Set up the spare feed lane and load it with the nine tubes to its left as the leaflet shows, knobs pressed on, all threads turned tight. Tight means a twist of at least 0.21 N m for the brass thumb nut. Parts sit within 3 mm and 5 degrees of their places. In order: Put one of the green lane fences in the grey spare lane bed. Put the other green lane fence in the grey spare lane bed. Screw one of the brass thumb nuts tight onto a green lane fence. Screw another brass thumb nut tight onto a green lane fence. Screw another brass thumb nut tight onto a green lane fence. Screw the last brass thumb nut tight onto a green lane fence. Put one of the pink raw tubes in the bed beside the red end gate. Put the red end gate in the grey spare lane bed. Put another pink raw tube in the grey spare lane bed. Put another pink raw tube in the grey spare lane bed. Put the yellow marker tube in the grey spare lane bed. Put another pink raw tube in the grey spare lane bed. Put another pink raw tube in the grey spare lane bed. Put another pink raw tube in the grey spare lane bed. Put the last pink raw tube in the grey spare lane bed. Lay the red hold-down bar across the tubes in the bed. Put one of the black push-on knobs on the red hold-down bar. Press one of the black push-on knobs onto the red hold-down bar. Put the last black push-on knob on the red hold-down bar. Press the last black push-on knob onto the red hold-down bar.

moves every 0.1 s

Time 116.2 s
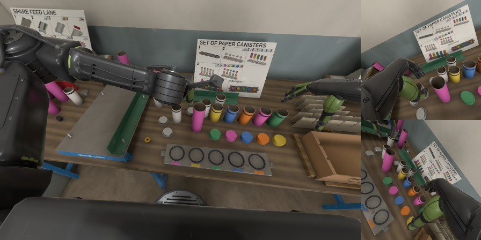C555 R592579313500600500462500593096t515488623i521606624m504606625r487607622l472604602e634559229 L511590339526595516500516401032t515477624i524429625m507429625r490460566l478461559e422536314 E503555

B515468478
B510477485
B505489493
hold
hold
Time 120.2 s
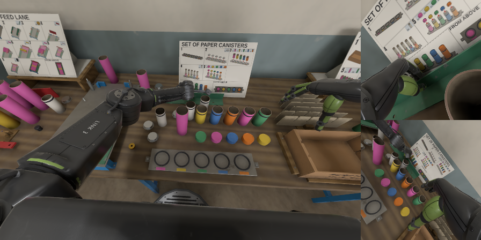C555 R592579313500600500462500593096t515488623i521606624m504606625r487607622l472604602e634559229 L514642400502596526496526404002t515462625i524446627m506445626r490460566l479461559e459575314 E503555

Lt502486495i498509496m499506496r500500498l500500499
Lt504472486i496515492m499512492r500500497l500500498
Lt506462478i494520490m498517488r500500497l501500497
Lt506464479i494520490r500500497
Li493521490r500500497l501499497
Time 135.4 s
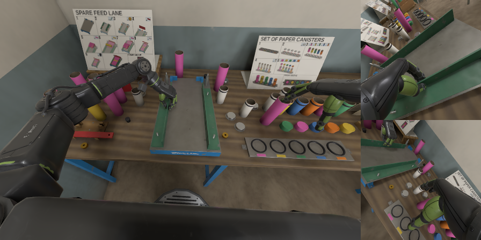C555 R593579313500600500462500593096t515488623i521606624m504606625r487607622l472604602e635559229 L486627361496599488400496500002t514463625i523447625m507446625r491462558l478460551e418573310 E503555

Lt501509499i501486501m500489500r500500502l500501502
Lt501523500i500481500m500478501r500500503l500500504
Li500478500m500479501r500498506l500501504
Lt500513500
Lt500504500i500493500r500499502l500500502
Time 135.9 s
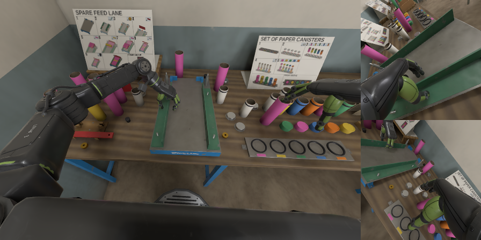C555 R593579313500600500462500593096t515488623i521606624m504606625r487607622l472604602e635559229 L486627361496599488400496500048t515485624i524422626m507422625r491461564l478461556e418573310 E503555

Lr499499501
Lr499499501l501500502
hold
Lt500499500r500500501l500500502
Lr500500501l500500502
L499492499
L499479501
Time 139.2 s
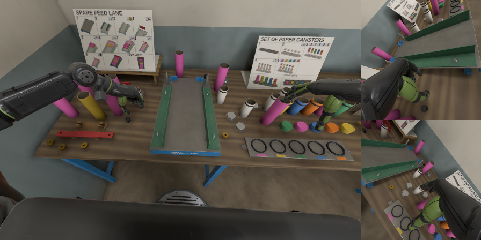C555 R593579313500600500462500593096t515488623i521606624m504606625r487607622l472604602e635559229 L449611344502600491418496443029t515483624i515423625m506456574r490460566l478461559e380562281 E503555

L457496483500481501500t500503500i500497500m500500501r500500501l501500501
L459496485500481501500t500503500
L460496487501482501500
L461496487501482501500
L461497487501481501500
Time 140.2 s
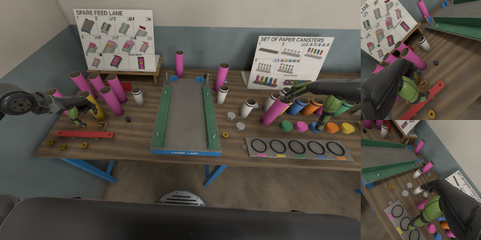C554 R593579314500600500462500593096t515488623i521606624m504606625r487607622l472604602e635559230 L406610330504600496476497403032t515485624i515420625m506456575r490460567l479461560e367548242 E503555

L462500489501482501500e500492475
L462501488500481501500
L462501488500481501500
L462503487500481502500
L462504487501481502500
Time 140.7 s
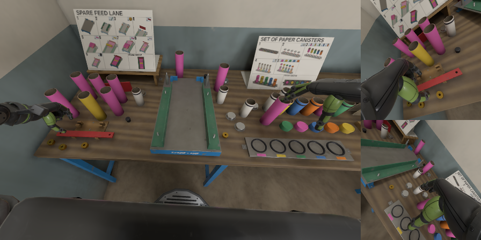C554 R593579314500600500462500593096t515488623i521606624m504606625r487607622l472604602e635559230 L385611324504600498511497401032t515485624i515420625m506456575r490460567l479461560e368543230 E503555

L463506488501481501500
L464509488501482501500
L466511488500482502500
L469515488500481502500
L472518490501481502500
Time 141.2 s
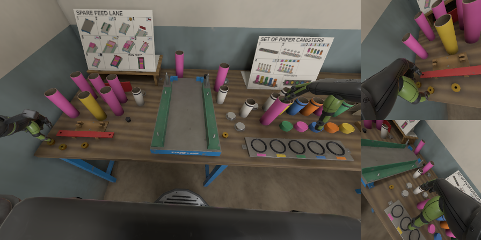C554 R593579314500600500462500593096t515488623i521606624m504606625r487607622l472604602e635559230 L366618318502600500545499411032t515486624i515420625m506456575r490460567l479461560e369541225 E503555

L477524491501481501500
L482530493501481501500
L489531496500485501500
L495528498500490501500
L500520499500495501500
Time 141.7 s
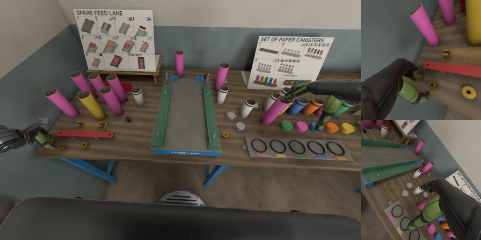C554 R593579314500600500462500593096t515488623i521606624m504606625r487607622l472604602e635559230 L359633316501600501567500426032t515486624i515420625m506456575r490460567l479461560e368544231 E503555

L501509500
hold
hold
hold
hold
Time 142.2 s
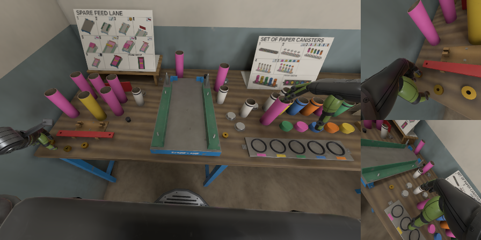C554 R593579314500600500462500593096t515488623i521606624m504606625r487607622l472604602e635559230 L359635316500600501568501427032t515486624i515420625m506456575r490460567l479461560e368545232 E503555

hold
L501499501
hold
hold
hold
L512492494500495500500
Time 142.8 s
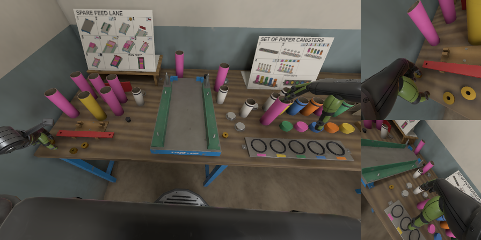C554 R593579314500600500462500593096t515488623i521606624m504606625r487607622l472604602e635559230 L360635316500600501568501426032t515486624i515420625m506456575r490460567l479461560e368545233 E503555

L524486489500491500500e501500491
L533487489500486500500e500504498
L535493490500484500500
L524506494500487500500
L511516498499492500500
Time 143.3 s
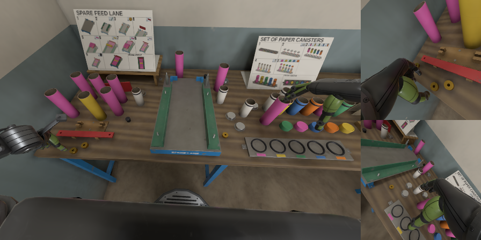C554 R593579314500600500462500593096t515488623i521606624m504606625r487607622l472604602e635559230 L374631311500600502583501444032t515486624i515420625m506456575r490460567l479461560e367547234 E503555

L503513500
hold
hold
hold
L500507500t500494500i500505500
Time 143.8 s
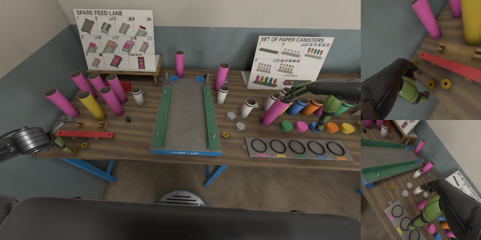C554 R593579314500600500462500593096t515488623i521606624m504606625r487607622l472604602e635559230 L375635311500600501584500446032t515486624i515420625m506456575r490460567l479461560e368548237 E503555

L500516500
L500520499i500505500
L500520500t500496500i500505500
L500519500
L501516499t500497500i500504500
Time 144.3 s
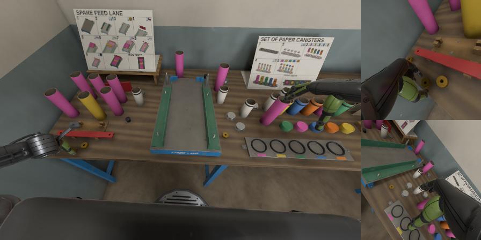C554 R593579314500600500462500593096t515488623i521606624m504606625r487607622l472604602e635559230 L375645311500600501584500446021t515478624i515428625m506456575r490460567l479461560e367551242 E503555

L501508499t500497500i500505500
L500502499t500497500
Lt500496500i500505500
Lt500496500i500505500
Lt500496500i499500500
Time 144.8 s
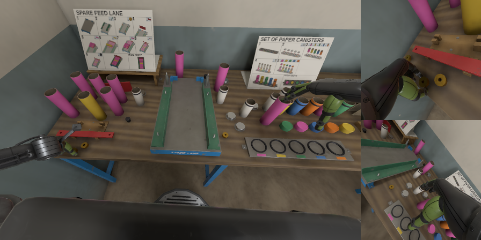C554 R593579314500600500462500593096t515488623i521606624m504606625r487607622l472604602e635559230 L375648311500600501584500446015t515474624i515433626m506456575r490460567l479461560e368552244 E503555

Lt500497499i500504499m500500499r500500499l500500499
Lt500493498i501509497m500500497r500500497l500500498
Lt500492498i501511497l500500497
Lt500491498m500500497r500500497
Lt500490498m500500497r500500497l501500497
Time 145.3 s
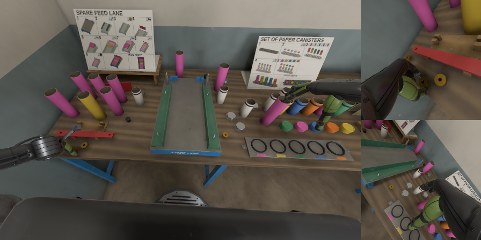C554 R593579314500600500462500593096t515488623i521606624m504606625r487607622l472604602e635559230 L375648311500600501584500446014t515474624i515435625m506456572r490460563l479461557e368552244 E503555

L501497500t501490498m500500497r500500497
L501486501500502500500m500500497r500500497l501499498
L503474502500504500500m500500497r500500497l500500498
L512465506500508500500
L522461512500510501500m500500497r500499497l500500498
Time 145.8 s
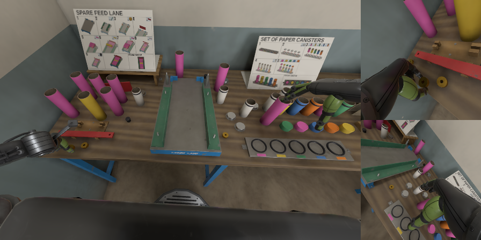C554 R593579314500600500462500593096t515488623i521606624m504606625r487607622l472604602e635559230 L377638312500600501581500441013t515474624i515434625m506456567r490460559l479461554e368549239 E503555

L530463518501509502500
L536469522502507502500m500500497l500499499
L539474525502506502500
L540478526501504502500m500499498r499499499l500499499
L540480527502503502500
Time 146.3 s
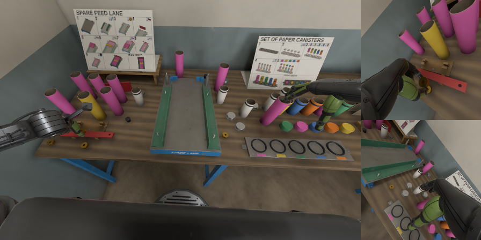C554 R593579314500600500462500593096t515488623i521606624m504606625r487607622l472604602e635559230 L394623323497600503573505432013t515474624i515434625m506456563r490459557l479460552e368552249 E503555

L540482528502503503500
L540483530502504503500t500490498r500498499l500499499e513508549
L539485531501505502500
L538486533501506501500
L538489533500507501500
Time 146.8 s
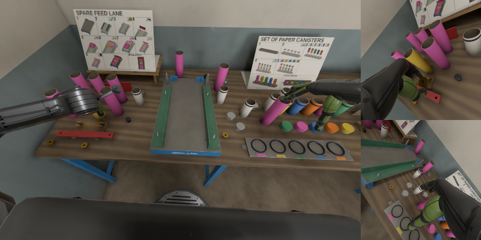C554 R593580313500600500462500593096t515488623i521606624m504606625r487607622l472604602e635559230 L417614341493600507566510426014t515474624i515434625m506455562r490457556l478458550e375557274 E503555

L536490535500508501500
L535492536500509500500e524501536
L535494537499511499500e526498534
L535496537498512499500
L535498537498512499500
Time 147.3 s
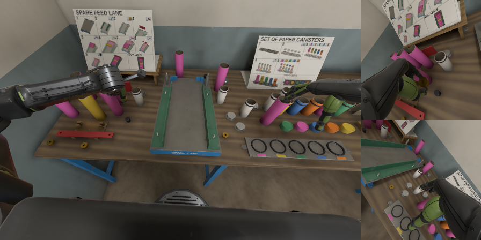C555 R593579313500600500462500593096t515488623i521606624m504606625r487607622l472604602e635559229 L437610361493600505551508415014t515474624i515434625m506455562r490457556l478458550e389558294 E503555

L535499536498512498500
L536500536497512498500
L536501535497512498500
L537503534497513498500e534500522
L537505534497513497500e537500521
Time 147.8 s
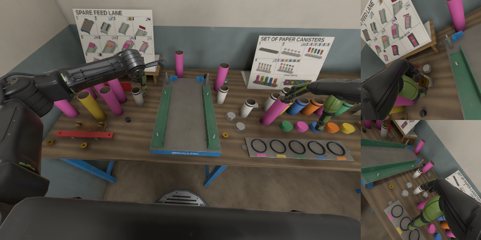C555 R593579313500600500462500593096t515488623i521606624m504606625r487607622l472604602e635559229 L456610379497600500533501406014t515474624i515434625m506455562r490457556l478458550e407559307 E503555

L537507533497514497500
L536512531496515497500
L532519527496515498500
L527524522497515498500
L515526512499512498500
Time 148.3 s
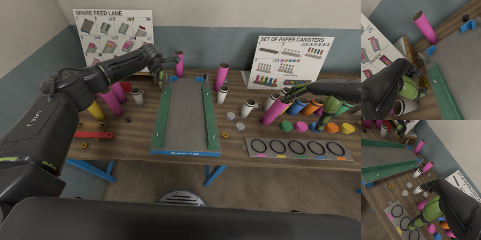C555 R592580313500600500462500593096t515488623i521606624m504606625r487607622l472604602e634559229 L477619396500600491503491400014t515474624i515434625m506455562r490457556l478458550e429563316 E503555

L504523503500507499500
L498514498501503499500
L498504498501501499500
hold
hold
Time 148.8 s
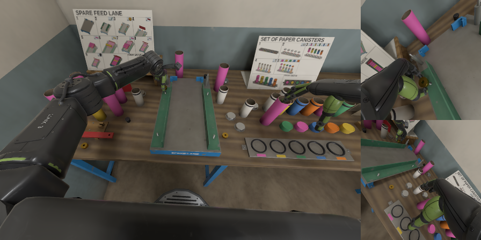C555 R592579313500600500462500593096t515488623i521606624m504606625r487607622l472604602e635559229 L479626397501600491496491400014t515474624i515434625m506455562r490457556l478458550e431566315 E503555

hold
hold
L498499498
L497499498
hold
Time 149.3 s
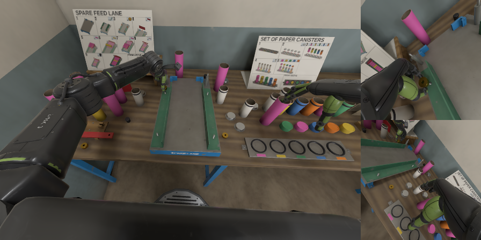C555 R592580313500600500462500593096t515488623i521606624m504606625r487607622l472604602e634559229 L478626397500600491496491400014t515474624i515434625m506455562r490457556l478458550e431567315 E503555

hold
hold
L499499499
L500501500
L500503500
L500504500
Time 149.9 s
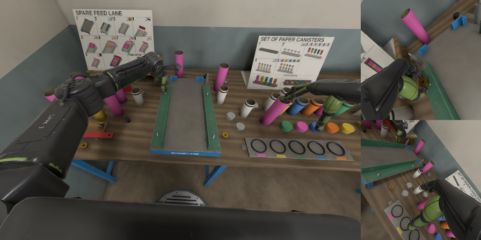C555 R592580313500600500462500593096t515488623i521606624m504606625r487607622l472604602e634559229 L478628398500600491496491400014t515474624i515434625m506455562r490457556l478458550e432567315 E503555

L500504500
L500504499
L499504499
L499505498
L499505498
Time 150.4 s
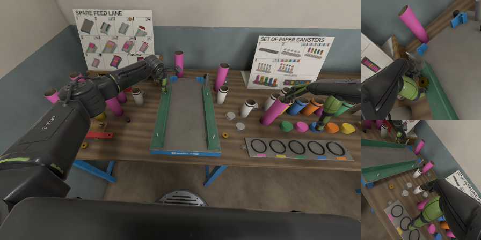C555 R592580313500600500462500593096t515488623i521606624m504606625r487607622l472604602e634559229 L479630398501600491496491400014t515474624i515434625m506455562r490457556l478458550e433569315 E503555

L499505498
L499504498
L499504498
hold
hold
hold
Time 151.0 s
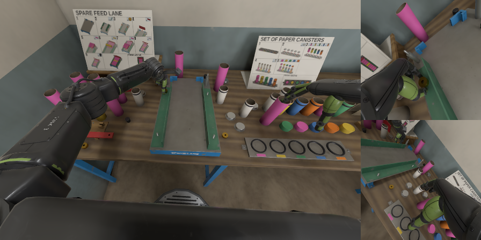C555 R592579313500600500462500593096t515488623i521606624m504606625r487607622l472604602e634559229 L479633398501600491496491400014t514473624i515434625m506455562r490457556l478458550e433570315 E503555

Lt501492498i501508499
L498500496t501496499i501503499
L494500492t500501500i500499500
L493500488t500504500i500498499e485498497
L505500488e497496501
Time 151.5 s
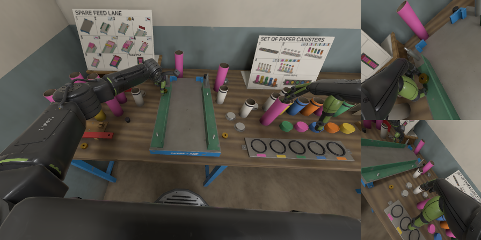C555 R592580313500600499462500593096t515488623i521606624m504606625r487607622l472604602e634559229 L477633395500600491496491400017t515474624i514427626m506455562r490457556l478458550e429570314 E503555

L521498493e514499503
L521499508i501507499e531501505
L509500521i502510499
L483500518i501504500m500501503r500501502l500501501
L467500504i500500501m500501506r500503503l501503503
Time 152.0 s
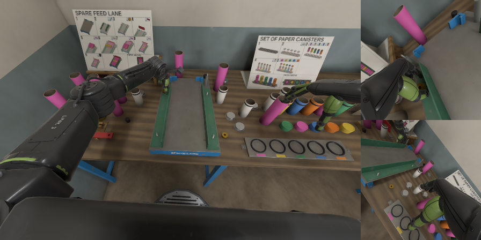C555 R592580313500600500462500593096t515488623i521606624m504606625r487607622l472604602e634559229 L481633400501600490496490401021t518480625i515432625m506456563r490457556l478458551e438569316 E503555

L468498488t497496500r500503503
L484498476t494492499m500500502r500501502l501501502
L514498479m500500502r500500502l500500502
L532498493t500499500m500500502r500499504l500499504
L530499511m500500502r500499504l500500503
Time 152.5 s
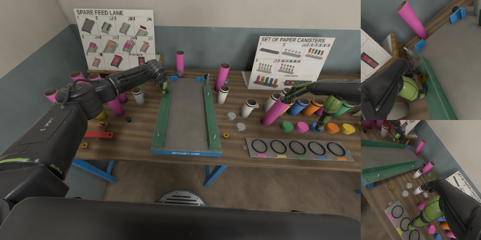C555 R593579313500600500462500593096t515488623i521606624m504606625r487607622l472604602e636559229 L482633395501600491497491400021t514476624i513423626m506456569r490459562l478460556e431570314 E503555

L517500522t501501500i502508499m500500502l500500503
L486500518m500501503r500500502
L467499504m500500502l501500502e483497499
L467498487t497496500m500500502r500501501
L483497476t493492499m500499502r500501501
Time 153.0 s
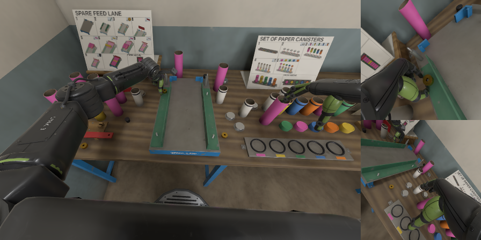C555 R592580313500600500462500593096t515488623i521606624m504606625r487607622l472604602e634559230 L474633399500600491497491400020t516479625i515430625m506457572r490459565l479461559e430569315 E503555

L515498480t498496500
L533498493t500499500r500500501
L531499511
L517500521
L485500517
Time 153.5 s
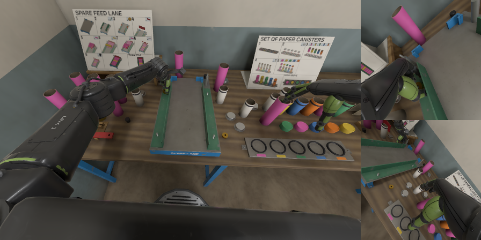C555 R592580313500600500462500593096t515488623i521606624m504606625r487607622l472604602e634559229 L483634400500600490496490401019t516477625i515430625m507456574r490460566l479461559e438570316 E503555

L466499504m500500501
L467498488
L482498477t492493499e465496495
L514499480
L533498493t500499500
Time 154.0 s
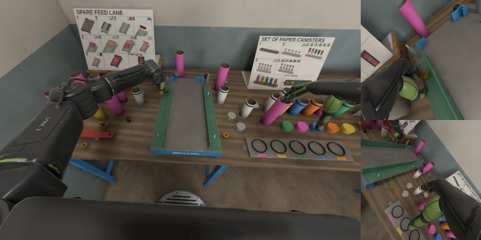C555 R593579313500600500462500592096t515488623i521606624m504606625r487607622l472604602e636559229 L478633394500600491497491400019t514476624i514426626m507456574r490460566l479461559e429569314 E503555

L531498511
L517500521t501501500
L485500517
L466499504
L467498488
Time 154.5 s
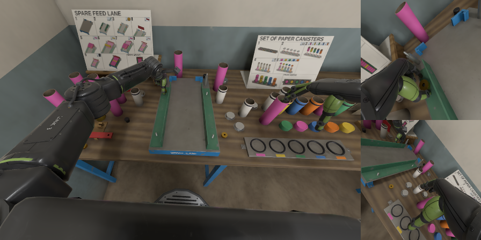C555 R592579313499600500462500593096t515488623i521606624m504606625r487607622l472604602e633559229 L477633400500600490496490401025t521483625i515430625m507456574r490460566l479461559e434570316 E503555

L484497477t493492499
L515498479t498497499
L533499493t500499500e521498505
L531500511
L517500521
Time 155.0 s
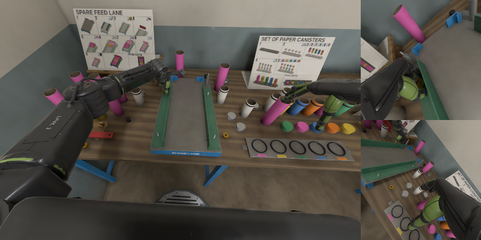C555 R593579313500600500462500593096t515488623i521606624m504606625r487607622l472604602e635559229 L484633397500600491496491400018t515476624i515429626m507456574r490460566l479461559e435569315 E503555

L485500517
L466499505
L467498488
L484497476t493492499
L515499479
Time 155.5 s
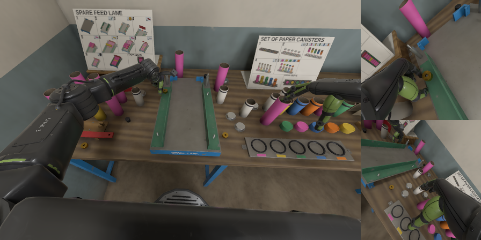C555 R592579313500600500462500592096t515488623i521606624m504606625r487607622l472604602e635558229 L475633394501600491497491400018t514476624i515430625m507456574r490460566l479461559e428570314 E503555

L533499493t500499500e521498505
L531499511i501501500
L517500522t501501500i502508499
L485500518
L466499504
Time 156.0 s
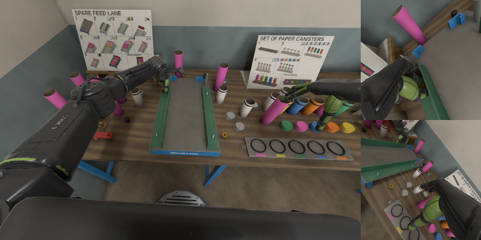C555 R592580313500600500462500593096t515488623i521606624m504606625r487607622l472604602e633559229 L481633400501600490496490401021t519479625i515430625m507456574r490460566l479461559e438570316 E503555

L467498487
L482498476t492492499
L514499479t497496499e492498499
L533498493t500499500
L531499511
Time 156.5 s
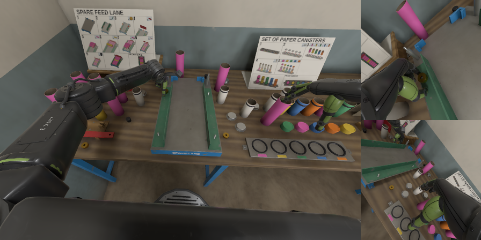C555 R593579313500600500462500593096t515488623i521606624m504606625r487607622l472604602e636559229 L482633395501600491497491400021t514476624i514423626m507456574r490460566l479461559e431569314 E503555

L517500522
L485500518
L466499504
L467498487
L483497476t493492498
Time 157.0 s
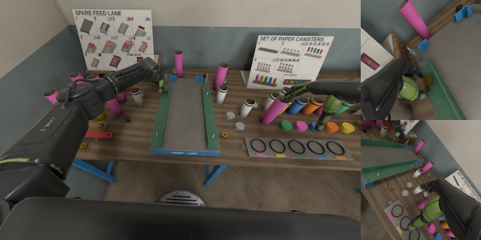C555 R592579313500600500462500593096t515488623i521606624m504606625r487607622l472604602e634559230 L474633399500600491497491400020t517479625i515430625m507456574r490460566l479461559e430570315 E503555

L515498480t498497499e493497499
L533499493
L531499511
L517500521
L485499518
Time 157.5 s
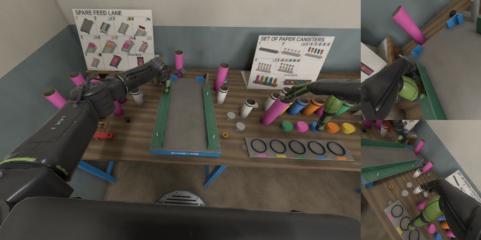C555 R592579313500600500462500593096t515488623i521606624m504606625r487607622l472604602e634559229 L483634400500600490496490401019t515477624i515430625m507456574r490460566l479461559e438570316 E503555

L466499504
L467498488
L482498477t493493499
L514499479t498497500e492498499
L533499493e521497505
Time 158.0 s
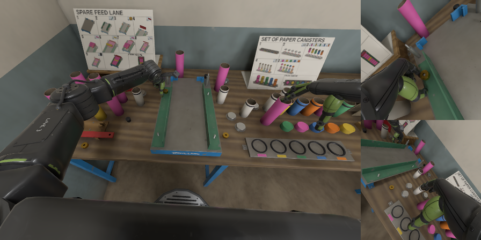C555 R593579313500600500462500592096t515488623i521606624m504606625r487607622l472604602e636559229 L478633394500600492497492400020t514476624i514426626m507456574r490460566l479461559e429570314 E503555

L531499511
L520500521t501500500
L503499517
hold
hold
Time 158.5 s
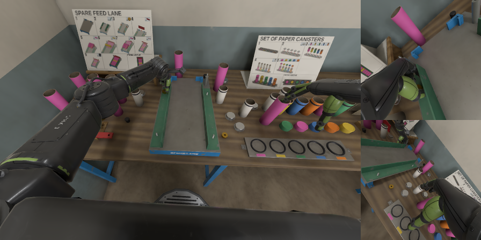C555 R592579313500600500462500593096t515488623i521606624m504606625r487607622l472604602e634559229 L483634400500600491496491401018t516476624i515430625m507456574r490460566l479461559e441570316 E503555

hold
hold
Lt497500500
L489499500
L471499500t497501500
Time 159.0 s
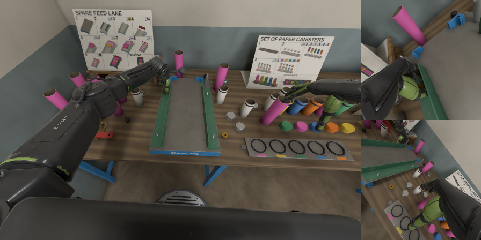C555 R592579313500600500462500593096t515488623i521606624m504606625r487607622l472604602e634559229 L483634401501600491496491400018t518477625i515430625m507456574r490460566l479461559e440570316 E503555

L465499493t495500500
L473498479t489496499
L500498476t494494499
L526499485t500498499
L533499502t502499500
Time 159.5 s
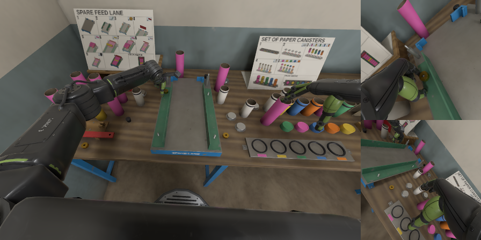C555 R593579313500600500462500593096t515488623i521606624m504606625r487607622l472604602e636559229 L480633394500600492497492400021t513476624i513423626m507456574r490460566l479461559e430571314 E503555

L527500518t502500500
L501501520i501508499
L473499511i500502500e497497501
L465499496
L472498481i500499500
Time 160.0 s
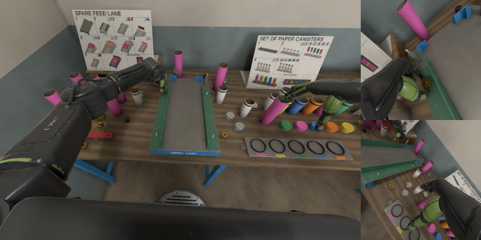C555 R592579313500600500462500593096t515488623i521606624m504606625r487607622l472604602e634559230 L474634399500600491497491400020t516479624i515431625m507456574r490460566l479461559e433570315 E503555

L500498476t496494499
L527498485t499498500
L534499502
L526500518t501500500i502505500
L500500521i502509500
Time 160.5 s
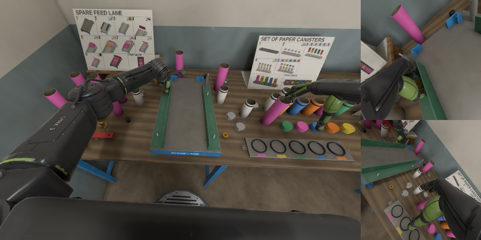C555 R593579313500600500462500593096t515488623i521606624m504606625r487607622l472604602e634559229 L483634399500600491496491401018t515476624i515429625m507456574r490460566l479461559e437571315 E503555

L473499512i500502500
L465499496t499499500
L472498480t493495500e460497494
L498498476t495493499
L527498485t499498500
